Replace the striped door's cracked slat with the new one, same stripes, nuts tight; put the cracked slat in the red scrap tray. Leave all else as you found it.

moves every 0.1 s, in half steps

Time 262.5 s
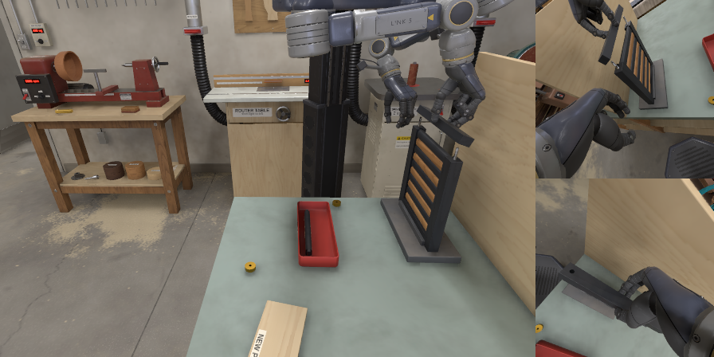C528 R603563437465594503593535492021t515526624i523562625m506562625r490543556l478542551e520512440 L599582497500600501456500590033t515477624i523429625m506430625r490459566l478461559e645494490

R501508504498502501500
R500508503
R500508503
R501506504502500499500
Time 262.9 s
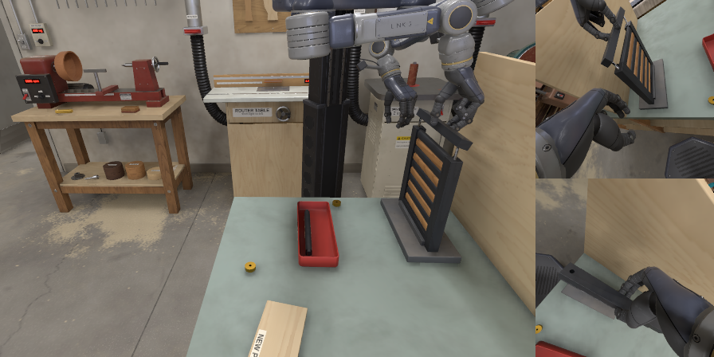C528 R603565437465594503593535491021t515526624i523562625m506562625r490543556l478542551e520513439 L599582497500600501456500590033t515477624i523429625m506430625r490459566l478461559e645494490

hold
R499500506
R497500505501500502500
R494500505
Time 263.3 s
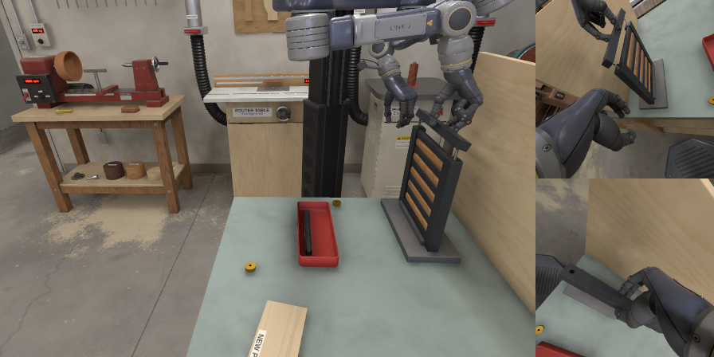C528 R603566437465593504593536492021t515526624i523562625m506562625r490543556l478542551e520514439 L599582497500600501456500590033t515477624i523429625m506430625r490459566l478461559e645494490

R495498504500500500500e496492501
R494496502499500496500
R493496503498500491500
R490498503499500483500
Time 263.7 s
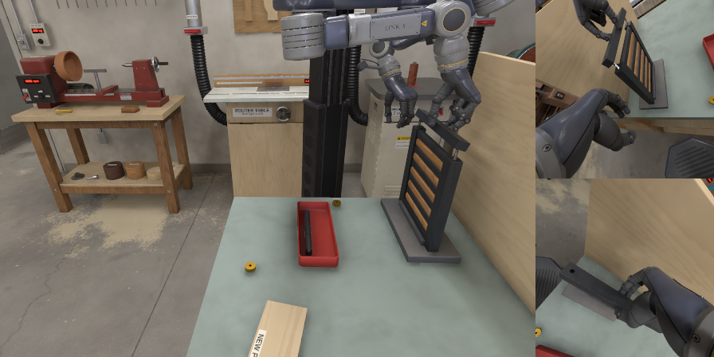C528 R603565437469595503595531492021t515527624i523562625m506563625r490543556l478542551e517513440 L599582497500600501456500590033t515477624i523429625m506430625r490459566l478461559e645494490

R488500502498500476500
R488500502497500471500
R490502500497500471500
R493504501497500474500
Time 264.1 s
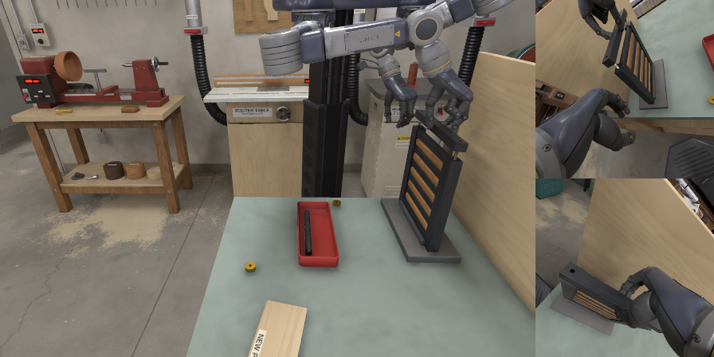C528 R602566437488599502599513491021t515527624i523562625m506563625r490543556l478542551e506521443 L599582497500600501456500590033t515477624i523429625m506430625r490459566l478461559e645494490

R496506501497500477500
R498502501499500486500
hold
hold
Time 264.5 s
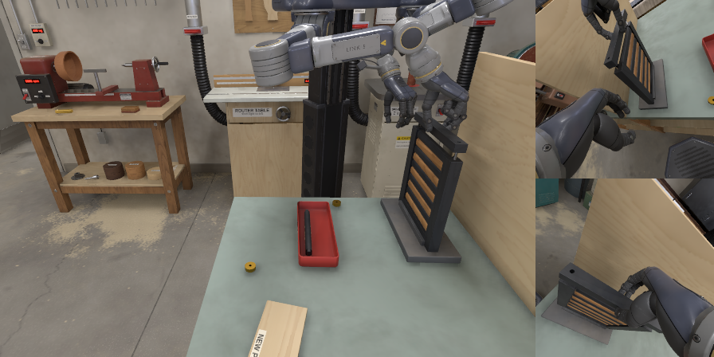C528 R601566437499600501600501491021t515526624i523562625m506563625r490543556l478542551e500527446 L599582497500600501456500590033t515477624i523429625m506430625r490459566l478461559e645494490

hold
hold
R500500503
hold
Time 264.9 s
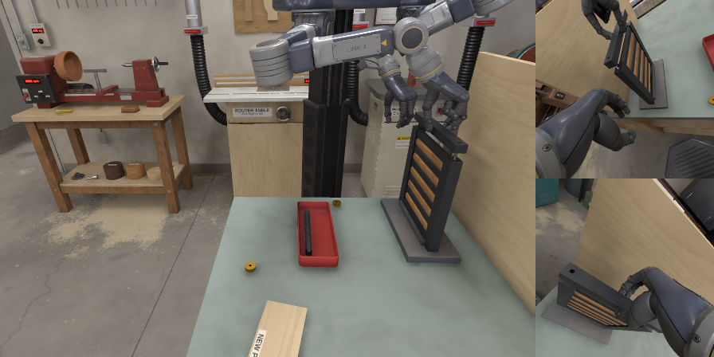C528 R601567437499600501600502491021t515526624i523562625m506563625r490543556l478542551e500527446 L599582497500600501456500590033t515477624i523429625m506430625r490459566l478461559e645494490

R501500502
hold
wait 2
R500508503
R500518503e498504501
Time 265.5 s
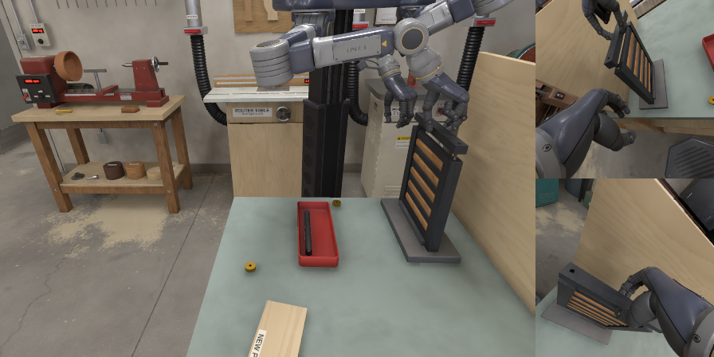C528 R602567437499600501600502491021t515526624i523562625m506563625r490543556l478542551e500528446 L599582497500600501456500590033t515477624i523429625m506430625r490459566l478461559e645494490

R500520503
R500518503
hold
R501502502
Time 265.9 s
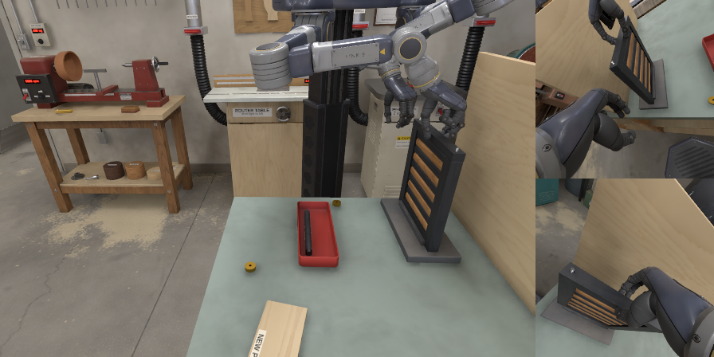C528 R601571437498600501600502491021t515526624i523562625m506563625r490543556l478542551e500529447 L599582497500600501456500590033t515477624i523429625m506430625r490459566l478461559e645494490

hold
hold
R501488502t501510498i500494499m500495499 L489512496t500507500i500493500m500493500
R500478503t501500500i500499500m500499500 L474526487
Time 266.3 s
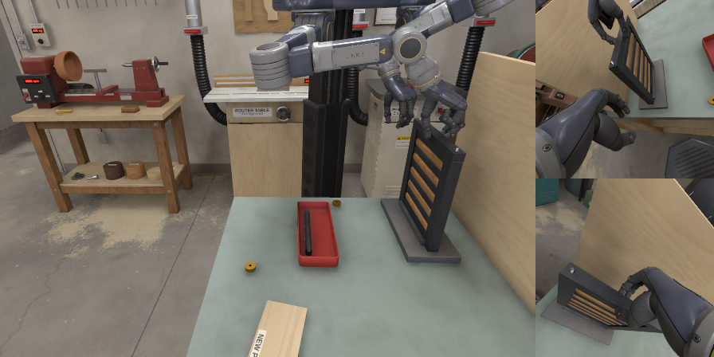C528 R602571437498600501600502491021t515526624i523562626m506563625r490543556l478542551e500529447 L598583497500600501456500590035t515479624i523428625m506428625r490459566l478461559e644495489

R500472503t500499500i500502500m500501500 L457542478m500494500
R500474503t500498500i499503500m500503500 L446556471
R501484504t500497500i499504500m500504500 L438562468e445552483
R501490504t500493500i500510500m500509500r500499502l500499501 L435566467e439550488
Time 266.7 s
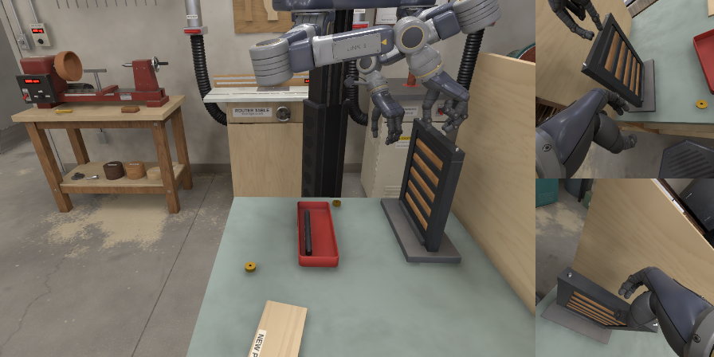C528 R602566437499600501600502491027t515524624i523565626m507566626r490543556l478542551e500526446 L587595490500600501456499590047t515484624i523422625m506422625r490459566l478461559e633505485

R494478502500502500500t500491500i500513500m500512500r501497503l500500503 L435566467e438552493
R483464498500504500500t500494500r500499505l500499503 L437566466498498501500e443552497
R465480492500510500500r500499504l501498506 L437566466
R449506487500514500500r500501505l501499503e450506527 L435566467
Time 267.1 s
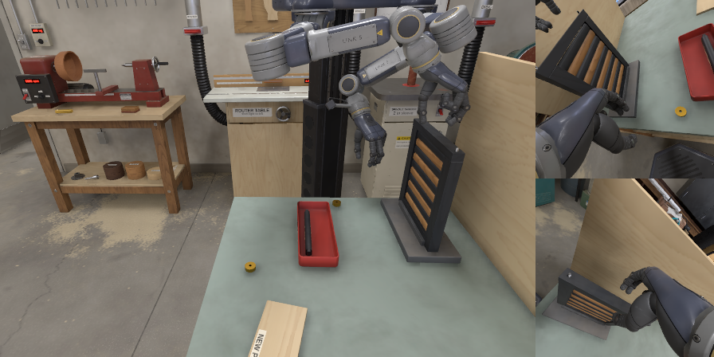C528 R597561436499600501599501487047t515516624i523578626m507577626r490541560l478540555e497524448 L572610482500600501455500589047t515484624i523422625m506422625r490459566l478461559e620517484

R429530482500520500500i501500500r500499505l500500503e436518542 L434566466
R416544478500524500500r500499504l500500502e430526554 L436566465
R410550475500526500500r500500502e432536562 L440562467
R413552475498526501500r500500501e437534566 L445556470
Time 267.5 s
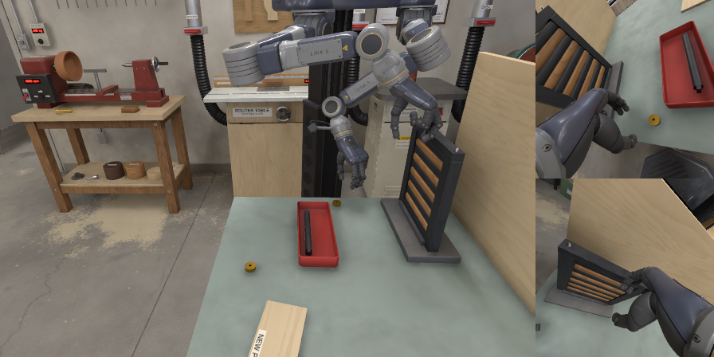C528 R580570430500600502596501471047t515515624i524578626m507578626r490540565l478540558e482530459 L558625474501600501455500589047t515484624i523422625m506422625r490459566l478461559e608529487

R414556477498524501500l501500501e443530569 L458542480
R414556477498524501500e451530570 L474526487
R413554475498526501500e460532571 L488512494
R413554475500526500500e466528569
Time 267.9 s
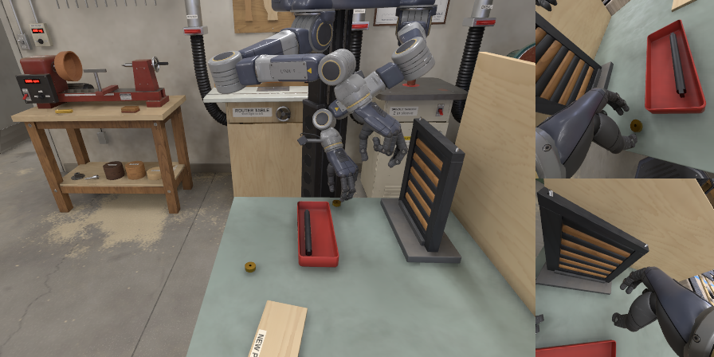C528 R561583424500600501588501453047t515515624i524578626m507578626r490540566l479540559e471537474 L551632471500600501455500589047t515484624i523422625m506422625r490459566l478461559e602534490

R412556476500526500500
R412556476498526501500
R412554476498526501500
R413554475500526500500e489520550
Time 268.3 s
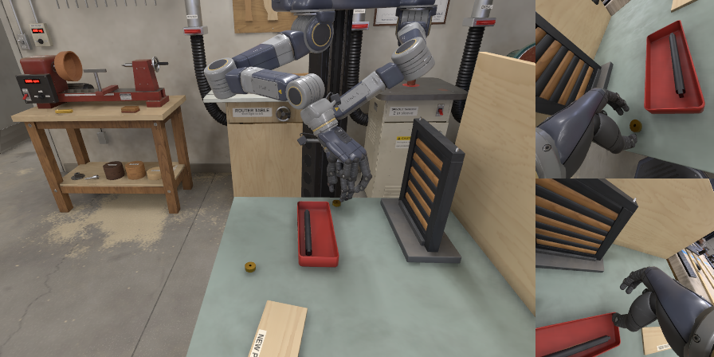C528 R541595418500600501577500436047t515515624i524578626m507578626r490540566l479540559e466543489 L551632471500600500455500589047t515484624i523422625m506422625r490459566l478461559e602534490

R413554475500526500500e493516542
R412554476498526501500
R412554476498526501500
R413554478500526503500
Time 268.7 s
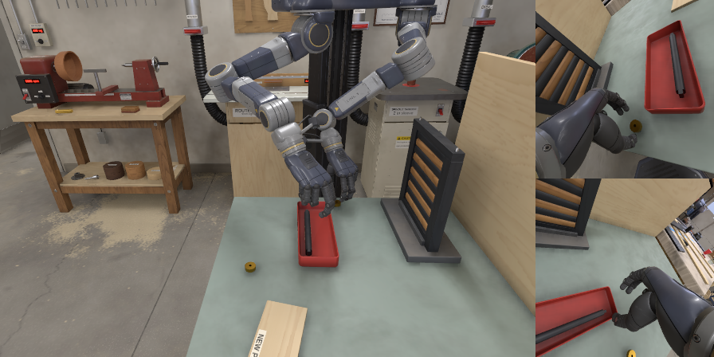C528 R522608412501600501563500422047t515515624i524578626m507578626r490540566l479540559e466548498 L551632471500600500455500589047t515484624i523422625m506422625r490459566l478461559e602534490

R413554475500526503500e505518516
R413554475500526500500e508518509
R413554475499526498500e511520507
R413552475498526501500e513520500
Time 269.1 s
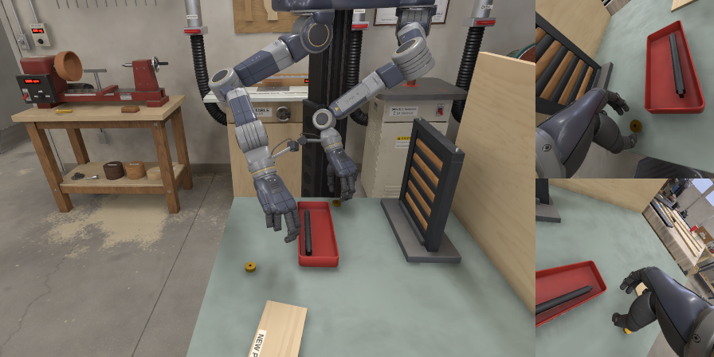C528 R502620406501600501546501411047t515515624i524578626m507578626r490540566l479540559e467552501 L551632471500600500455500589047t515484624i523422625m506422625r490459566l478461559e602534490

R417550477498524501500e513520494
R424548479498522501500e514520489
R442536485498518501500
R462522492498512501500
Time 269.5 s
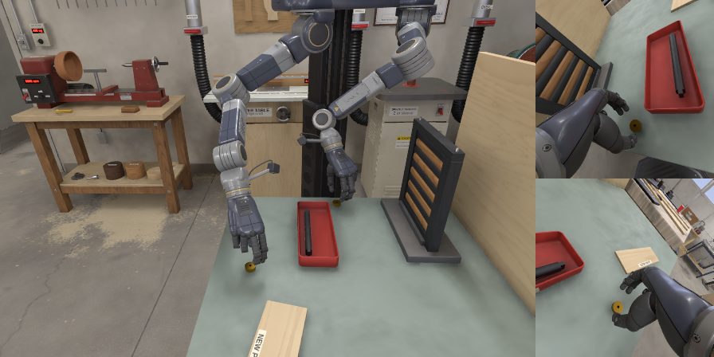C528 R486630401501600501531500405047t515515624i524578626m507578626r490540566l479540559e470556499 L551632471500600500455500589047t515484624i523422625m506422625r490459566l478461559e602534490

R482510497
R496500501500502500500
hold
hold
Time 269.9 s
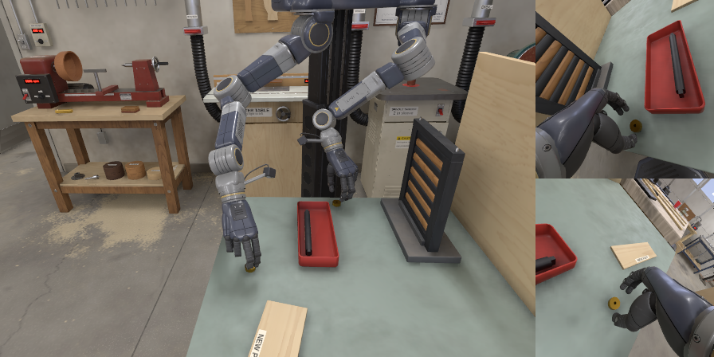C528 R483632401501600501529500404047t515515624i524578626m507578626r490540566l479540559e471557499 L552632471500600500455500589047t515484624i523422625m506422625r490459566l478461559e602534490

hold
hold
hold
R501496502
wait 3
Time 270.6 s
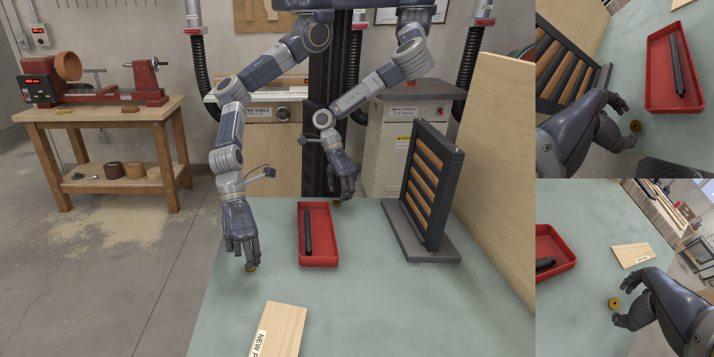C528 R483632401501600501529500404047t515515624i524578626m507578626r490540566l479540559e471557499 L551632471500600500455500589047t515484624i523422625m506422625r490459566l478461559e602534490

R501514502t500505500i500494500m500494500 L501516502t500495500i500505500m500505500
R503530500 L501532502
R504536502t500505500i500493500m500494500 L501536502t500495500i500505500m500505500
R503530500t500505500i500493500m500494500 L500532500t500496500i500505500m500505500
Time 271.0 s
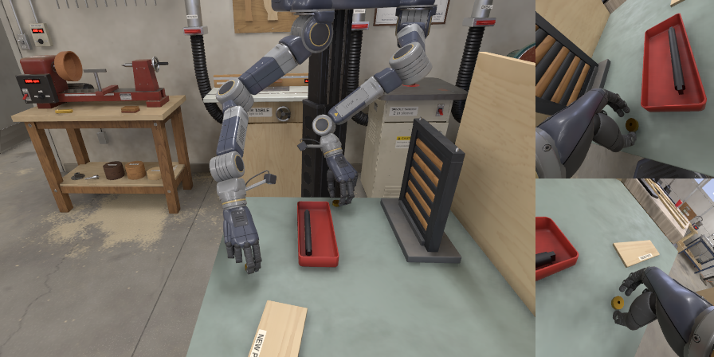C528 R484636400501600501529500404038t515519625i524573626m507572626r490540566l479540559e473560497 L552636470500600500455500589039t515480624i523427625m506426625r490459566l478461559e601538492

R501516502i500493500m500494500 L500518503t500496500i500505500m500505500e488510507
Rt500504500i500493500m500494500 Li500505500m500505500
Rt500505500i500493500m500494500 Lt500496500i500505500m500505500
Rt500505500i500493500m500494500 Lt500496500i500505500m500505500
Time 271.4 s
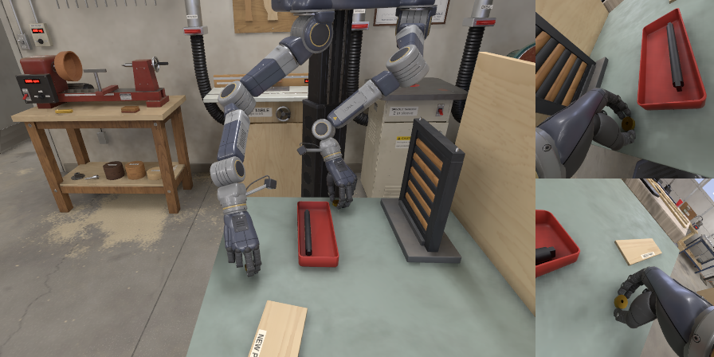C528 R484640400501600501529500404024t515525625i524563626m507564626r490540566l479540559e474561497 L551640470500600500455500589027t515476624i523433625m506433625r490459566l478461559e600539493

R501498502t500505499i500492499m500494499 Lt500496500i500505500m500505500
Rt500505499i499496499m500497499 Lt500496500i500505500m500505500
Rt501513496i498494497m499495497r500500498l500500498 Lt500501500i500501500m500506500
Rt502521494i498492497m499492496r500500497 Lt501493499i500503499m500503499r500500499l501500500
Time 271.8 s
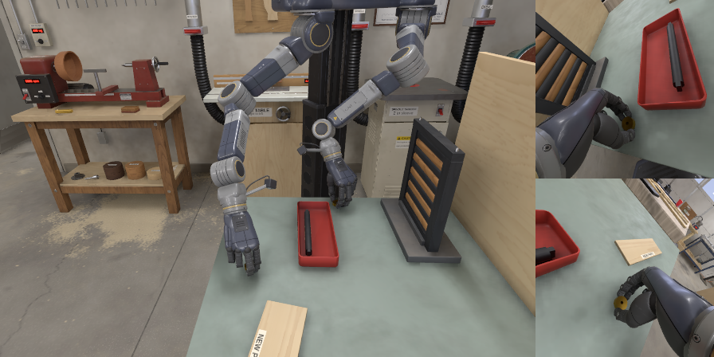C528 R484640400501600501529500404020t515526625i524560626m507562626r490540566l479540559e474561497 L551640470500600500455500589022t515475625i524437626m506438626r490459566l478461559e600539493

Rt502522493i498490496m499491495l501500497 Lt501484496i499506498m500505497r500500497l501500498
Ri498489496m500490496r500500497 Lt501480494i499508497m500505496
Rt501520494r500500497l501501498 L501500502t501486496i499506498m500505497r500500497l501500497
Rl500500498 Lt501485496i499509497m499508497r500500497
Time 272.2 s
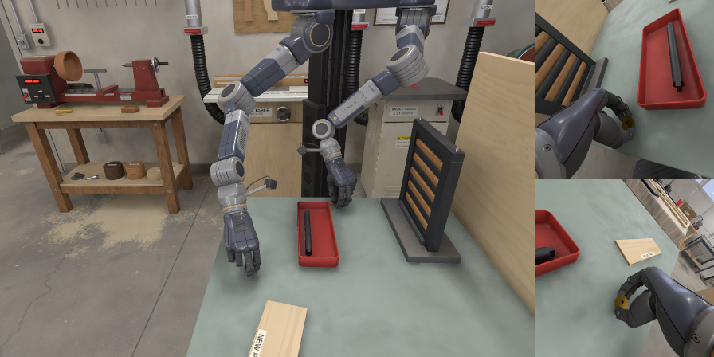C528 R484640400501600501529500404019t516527624i524560626m507562625r490540562l479540556e474561497 L551640470500600500455500589019t515472624i524437625m507437625r490460563l479460557e600539493

R503494503r500500497l500500498 L501496502t502485496l500500498
R503478503e490486500 L503478503r500500497l500500498
R503458503500498500500r500501497l500501498e483476504 L503456503500498500500t502484496i498510497l500500498
R514444504500492500500e483474504 L508434501500492500500r500500497l500499498
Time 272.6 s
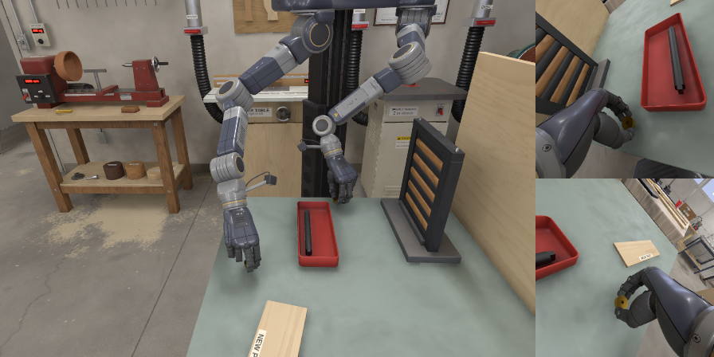C528 R484635400501600500529500404019t515527624i524560625m507562625r490540559l479540553e472558497 L552635470500600500455500589019t515472624i524437625m506438625r491460560l479460554e601536491

R528440506500486500500e484476503 L514420502500484500500t502482495m500508497l500499498
R543444506500478500500r500501498l500501498e487480497 L523410497499476498500t502480494i498511497m500509497r499499498l500499498
R558450505500472500500e491484492 L530408496500468500500t502479494
R566450506500466500500e493482485 L536404497500464500500m500509496r500499499l500499499
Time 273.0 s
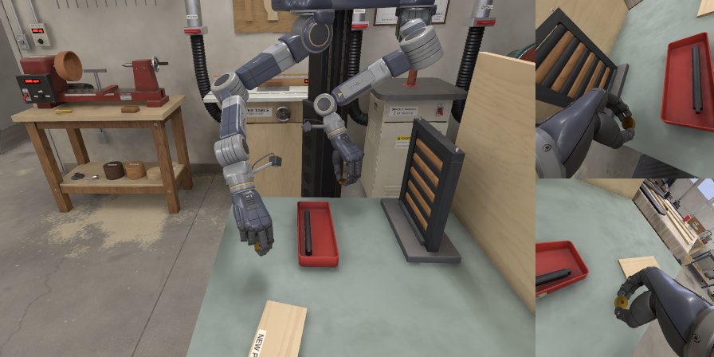C528 R493624401500600501544500410019t515527624i524560625m507562625r490541556l478542551e469554498 L556616470500600500440500580019t515472624i524438626m506439626r490459557l479459552e606526487

R570448508500464500500r499502499e495482481 L536400497500462500500r500499499l500499499
R570448508500464500500e497482477 L536398497500462500500
R572448509500464500500e499482473 L537400498502462499500
R572446509500462500500e500480469 L537400498502462499500i498512496r500499499
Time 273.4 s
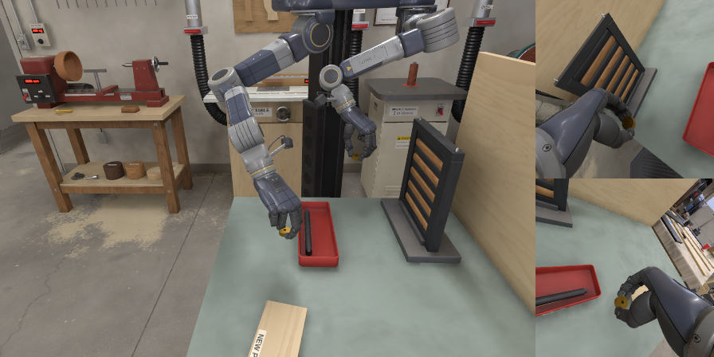C528 R508613402500600501567501425019t515527624i524560625m507562625r490543556l478542551e468550493 L564595468500600500420500560019t515472624i524438626m506439625r490458557l478458551e614514485

R570448508499462498500e504480463 L536398497499462498500e520440502
R570450508499464498500 L536400497499462498500e513416510
R570448508500464500500 L539404497502462499500e513410516
R572448509500464500500 L546416496502462499500
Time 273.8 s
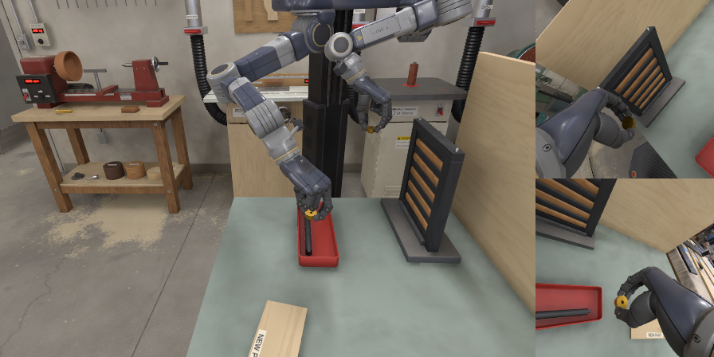C528 R523602403500600500585500447019t515527624i524560625m507562625r490543556l478542551e469545485 L572573467500600500406500535019t515472624i524438626m506439625r490458556l478458551e618498487

R573448508500464500500 L559432496500462500500
R573450508502464499500 L573456495500462500500
R570448508500464500500 L583472495500462500500e560480508
R570448508500464500500e526472446 L590490494500464500500e560472513
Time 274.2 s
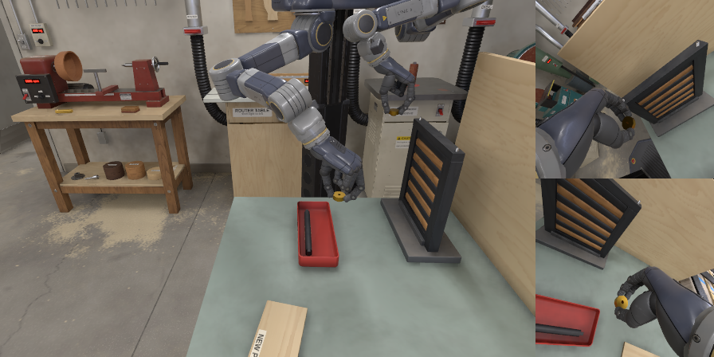C528 R539591405500600500596500472019t515527624i524560625m507562625r490543556l478542551e473540474 L587562466500600500400500506019t515472624i524438626m506439625r490458556l478458551e630491488

R570448510500464500500e530470442 L590500497500466500500e555472514
R570448510500464500500e536472443 L571504499500474500500e543486512
R572448509500464500500e543474442 L547504501500484500500e529498507
R570448508500464500500e549474443 L524500501502492499500
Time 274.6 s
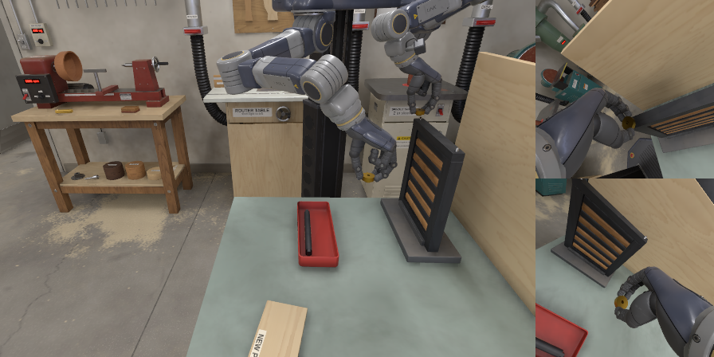C528 R554580406499600500600501500019t515527624i524560625m507562625r490543556l478542551e480534462 L602563465500600500401500486019t515472624i524438626m506439625r490458556l478458551e641487491

R569448509502462499500e554476446
R569448509502462499500e560472447
R572450509500464500500e565468447 L500500503
R574454509498464501500e570474453
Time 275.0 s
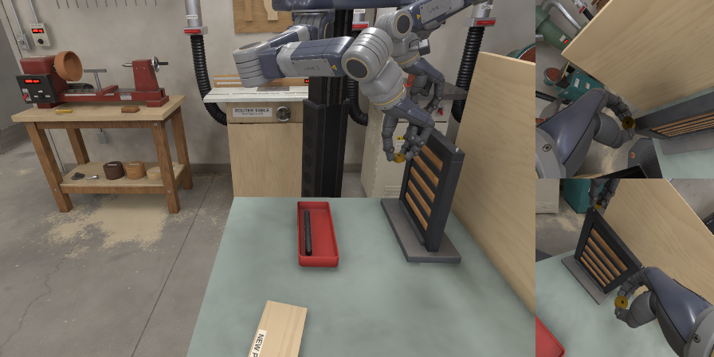C528 R569569407499600501596500528019t515527624i524560625m507562625r490543556l478542551e493527450 L603563464500600501401500485019t515472624i524438626m506439625r490458556l478458551e641487491

R574460509499464498500e574478458
R576470511499464498500e581480460
R577480510500464500500e588478465
R576490508500466500500
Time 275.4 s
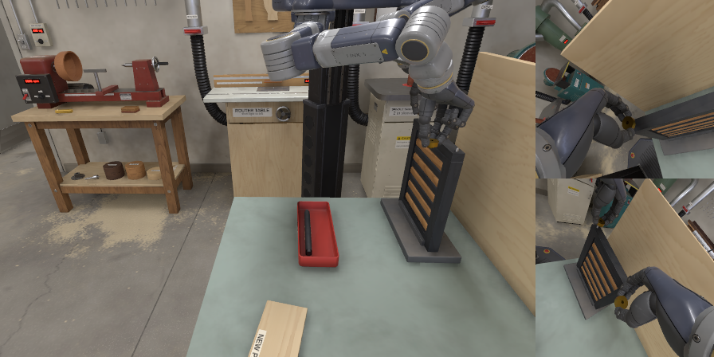C528 R586563409500600500585500553019t515527624i524560625m507562625r490543556l478542551e510523442 L603563464500600501401500485019t515472624i524438626m506439625r490458556l478458551e641487491

R572498509500468500500
R556502509500476500500
R538502508498484501500
R517500505
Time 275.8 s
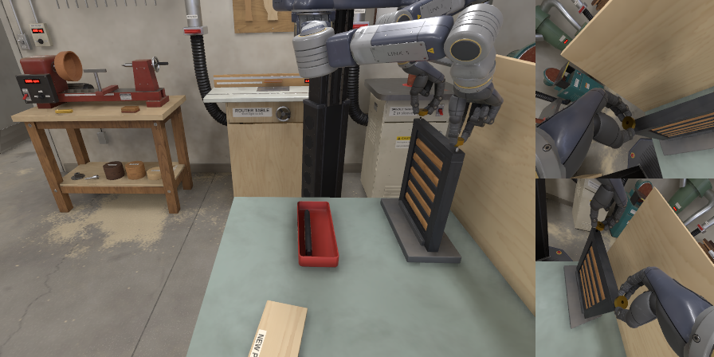C528 R598563410499600501573500568019t515527624i524560625m507562625r490543556l478542551e525521439 L604563464500600501401500485019t515472624i524438626m506439625r490458556l478458551e641487491

R505500503499498498500
R500498503 Lt503479493
hold
hold
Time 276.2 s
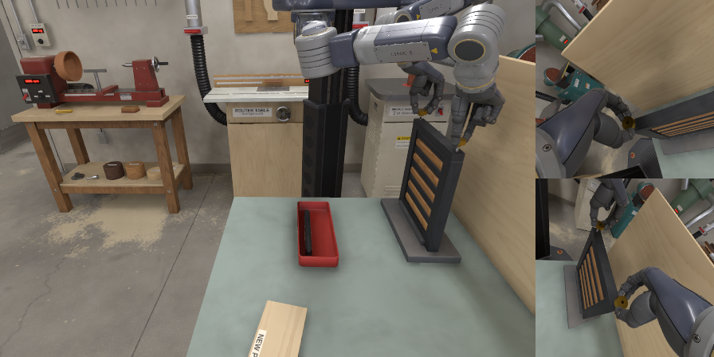C528 R599563410500600500572500569019t515527624i524560625m507562625r490543556l478542551e526521439 L603563464500600501401500485018t515472624i524438626m506439625r490458556l478458551e641487491

R501502504 L504502505
R502506506 L502506506
R501506504 L501506504
R501502502
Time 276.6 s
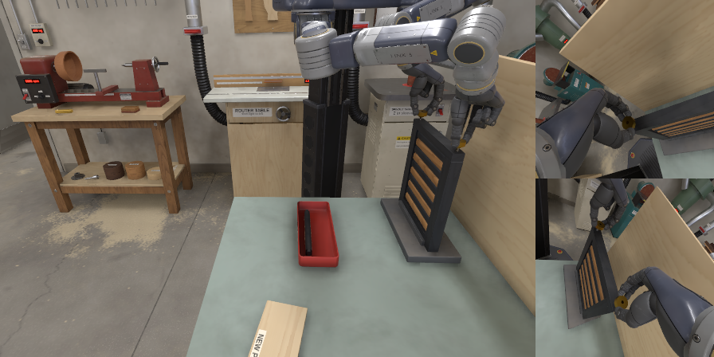C528 R599564410500600500572500569019t515527624i524560625m507562625r490543556l478542551e526522439 L604564465500600501401500485018t516472624i524437626m506439625r490458556l478458551e641488491

L501500502
R504498505 L503500503
R503498507
R501498507 L501498507
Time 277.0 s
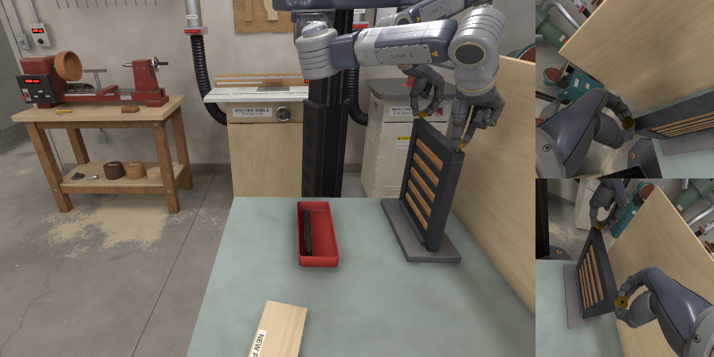C528 R599564410500600500572500569019t515527624i524560625m507562625r490543556l478542551e526522439 L604564464500600501401500485018t516472624i524438626m506439625r490458556l478458551e641488491

R497498505 L499498506
L498500504
R498500501 L498500501
L500500500
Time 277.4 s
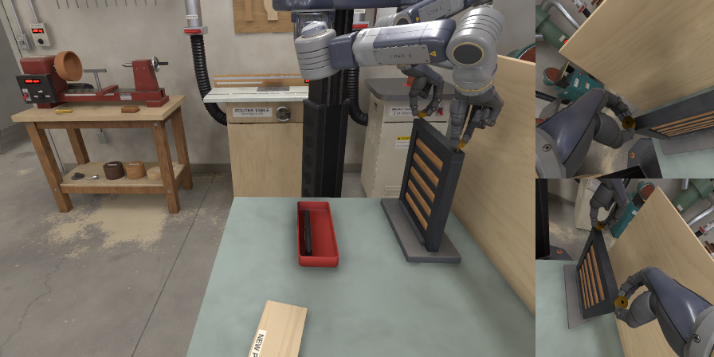C528 R599564410500600500572500569019t515527624i524560625m507562625r490543556l478542551e526522439 L603564465500600501401500485018t516472624i524437626m506439625r490458556l478458551e641488491

R504500502t503521494i498490497 L503500500
L504500502
R504500505 L504500505
R502500506 L502500506
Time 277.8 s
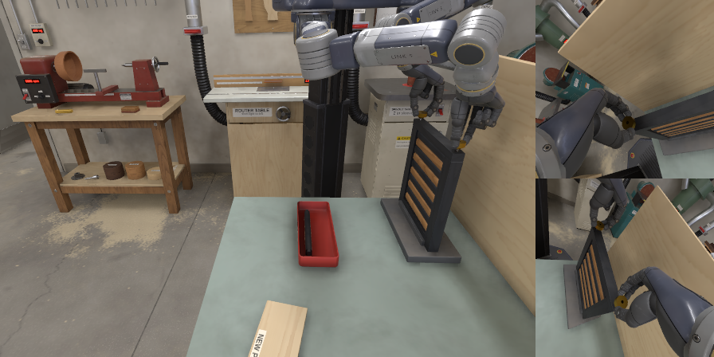C528 R599565410500600500572500569019t516527624i524560626m507562626r490543556l478542551e527522439 L604565464500600501401500485018t516472624i524438626m506439625r490458556l478458551e641488491

R499500506
L499498506
L501500504
R498500504t501520494m499489495 L500502503
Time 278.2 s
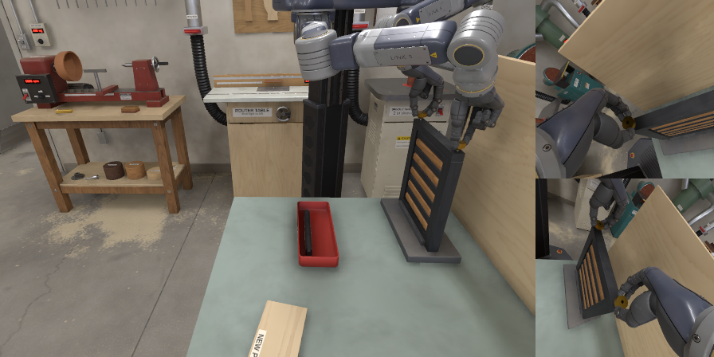C528 R599565410500600500572500569018t516528624i524560626m507562626r490543556l478542551e526523439 L603565465500600501401500485018t516472624i524438626m506439625r490458556l478458551e641488491

hold
R500500503
L503500503
hold
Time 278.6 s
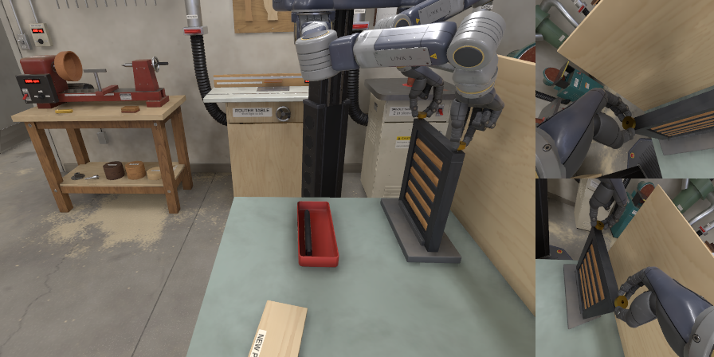C528 R599565410500600500572500569018t516528624i524560626m506562625r490543556l478542551e526523439 L603565465500600501401500485019t516472624i524438626m506439625r490458556l478458551e641489491

hold
R500500503 L501502502
R500502503498502501500 L501502502500502500500t501479493m499508497
R500502503498514501500 L501502502498514501500
R500502503501530502500e470500504 L501502502498528501500
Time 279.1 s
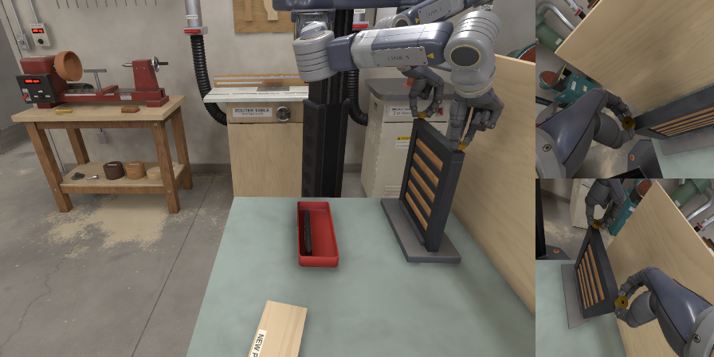C528 R599565410500600500577500564018t515527624i524560626m506562625r490543556l478542551e525523439 L603565465500600500400500492018t515472624i523438626m506439625r490458556l478458551e641489491

R498502501500546500500 L501502502500546500500
R498502501500560500500 L501502502500560500500
R498502501500568500500 L501502502500568500500e535502508
R498502501500568500500 L501502502500568500500
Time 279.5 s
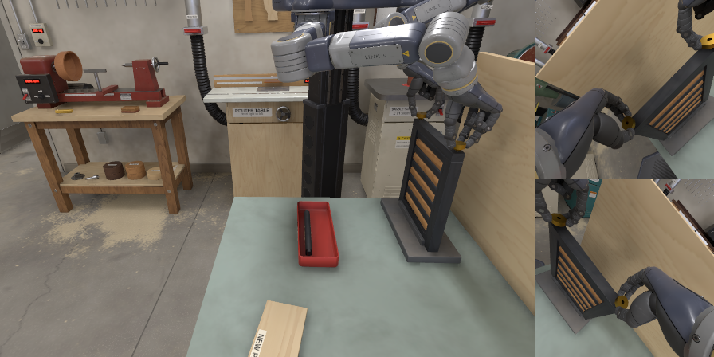C528 R599566410500600500597500524018t515528624i524560626m506562625r490543556l478542551e513524441 L603565464500600500407500536018t515472624i523438626m506439625r490458556l478458551e646487493

R498502501500568500500e449486516 L501504502500568500500e547506514
R497502500500568500500 L501502502500568500500e554512516
R497500500500568500500 L500502503500568500500e562522517
R497502500500568500500 L498502501500568500500e568528520
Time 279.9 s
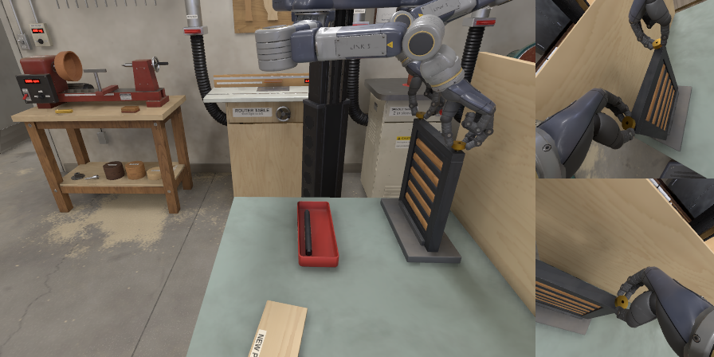C528 R599566410500600501598500481018t515528624i524560626m506563626r490543556l478542551e503519444 L603565464500600500431500572018t515472624i523438625m506439625r490458556l478458551e657489496

R497502500500568500500 L498502501500568500500
R497500503500568500500 L498502501500568500500e561500538
R497500503500568500500 L498502501500570500500
R497502503500568500500 L498502501500570500500
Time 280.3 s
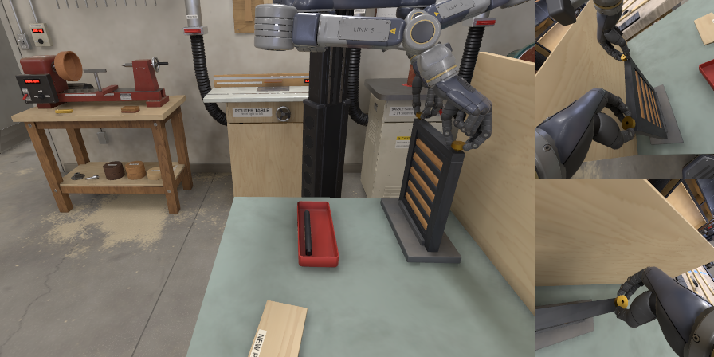C528 R599566409501600500572500431018t515528624i524560626m506563625r490543556l478542551e502509445 L603565464500600500481500598018t515472624i523438625m506440625r490458556l478458551e670491503

R497502503500568500500 L498502504498568501500e561510551
R497502503501568502500 L498502504498568501500
R497502503501568502500e556476486 L497502503500568500500e552514548
R495502504500570500500 L498502504500568500500
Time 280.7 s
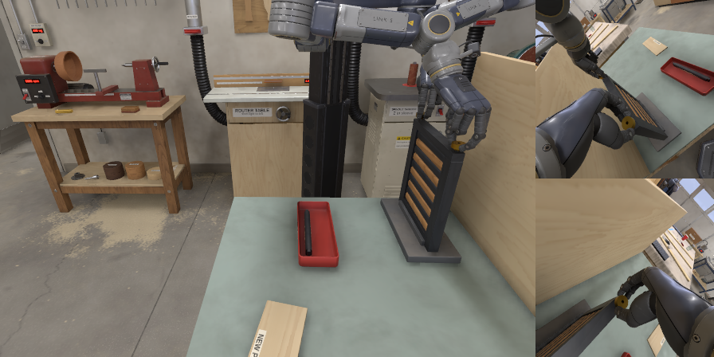C528 R599566409501600500530500405018t515528624i524560626m506562625r490543556l478542551e511503443 L603565464501600500530500595018t515472624i523438625m506439625r490458556l478458551e682493514

R495502504500570500500 L498502504501570502500e533514538
R495502504501566502500 L497502503500566500500
R497502505501554502500e558496492 L497502503498554501500
R497502505501538502500t500519494i498489496 L498502504498540501500
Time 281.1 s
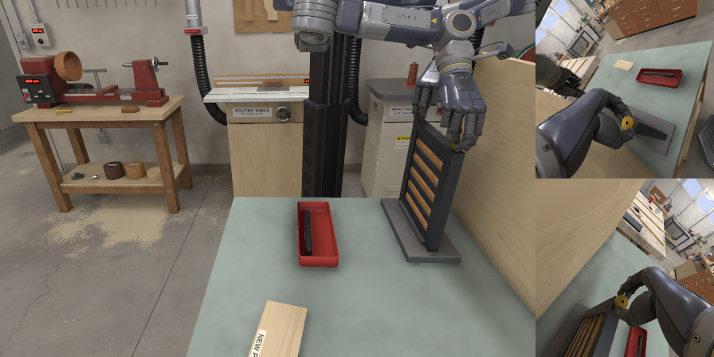C528 R599566409501600500486500401018t516528624i524560626m506562625r490543556l478542551e523501441 L603565464500600500568500573018t515472624i523438625m506439625r490458556l478458551e688497520

R497502505501520502500 L497502503500522500500
R497502505501508502500 L497502503500508500500
hold
hold
